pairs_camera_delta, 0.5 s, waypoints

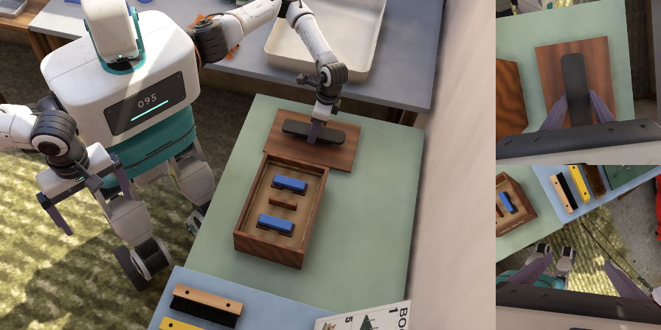R -317 97 984, 2 58 81, -80 50 -34, 128. L 208 -104 1475, -10 54 83, 30 -78 55, 52. Base. Camera 1190, -2 -58 -81

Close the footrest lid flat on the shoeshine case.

R: position x=+0 y=+0 z=+0 | L: position x=-1 y=-20 z=-30 rotation rx=+0.1 ry=+0.2 rz=+0.4 grip=-10 | base forward=+0 left=+0 turn_left=+0.0
